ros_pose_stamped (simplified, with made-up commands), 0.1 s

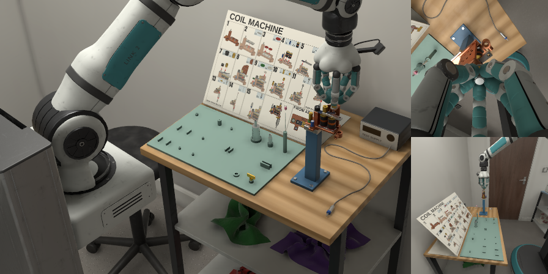R 676 -166 278, -1 0 -100, -100 1 1, 12, tips 0 -14 146, 13 -4 147, 8 12 146, -8 11 146, -13 -4 146. Base. Camera -444 -944 1162, 54 60 -59, 71 -70 -6
pose: {position: {x: 0.6757, y: -0.1661, z: 0.2782}, orientation: {x: 0.704, y: -0.710, z: -0.004, w: 0.002}}
gripper: {position: 0.0119}
thumb: {thumb_x: 0.0000, thumb_y: -0.0140, thumb_z: 0.1464}
index: {index_x: 0.0132, index_y: -0.0045, index_z: 0.1467}
middle: {middle_x: 0.0082, middle_y: 0.0115, middle_z: 0.1465}
ring: {ring_x: -0.0082, ring_y: 0.0111, ring_z: 0.1464}
little: {little_x: -0.0133, little_y: -0.0041, little_z: 0.1465}
base: {forward: 0.0000, left: 0.0000, turn_left: 0.000}

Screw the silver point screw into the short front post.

pose: {position: {x: 0.6755, y: -0.1660, z: 0.2785}, orientation: {x: 0.704, y: -0.710, z: -0.004, w: 0.002}}
gripper: {position: 0.0215}
thumb: {thumb_x: 0.0000, thumb_y: -0.0186, thumb_z: 0.1458}
index: {index_x: 0.0180, index_y: -0.0054, index_z: 0.1460}
middle: {middle_x: 0.0110, middle_y: 0.0153, middle_z: 0.1457}
ring: {ring_x: -0.0110, ring_y: 0.0149, ring_z: 0.1456}
little: {little_x: -0.0181, little_y: -0.0060, little_z: 0.1456}
base: {forward: -0.0001, left: 0.0002, turn_left: 0.000}
